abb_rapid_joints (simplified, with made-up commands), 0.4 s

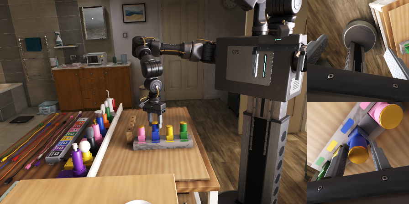R joints 103 42 -120 118 -67 -1 149, 453 -299 126, 0 0 -100, 25 -97 0, 46. L joints 152 32 -118 127 -65 46 -164, 380 220 432, 0 0 -100, 23 -97 0, 110. Torso joints 765. Base. Camera 1113 508 580, -60 -74 -30, -76 64 -5
T_ROB_R: MoveAbsJ [103.0,42.5,-119.6,118.1,-67.2,-0.9,148.6], v10, fine, tool0;
T_ROB_R: g_MoveTo 45.7;
T_ROB_L: MoveAbsJ [152.2,31.7,-117.9,126.7,-65.0,45.8,-164.3], v10, fine, tool0;
T_ROB_L: g_MoveTo 110.0;
Set_torso [764.9];
Set_base [0.0,0.0,0.0];

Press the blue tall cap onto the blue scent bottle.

T_ROB_R: MoveAbsJ [112.0,43.7,-118.0,123.8,-71.0,6.4,152.9], v150, fine, tool0;
T_ROB_R: g_MoveTo 78.7;
T_ROB_L: MoveAbsJ [152.4,31.6,-117.9,126.5,-65.1,46.0,-164.4], v10, fine, tool0;
Set_torso [763.4];
Set_base [0.1,0.0,0.0];
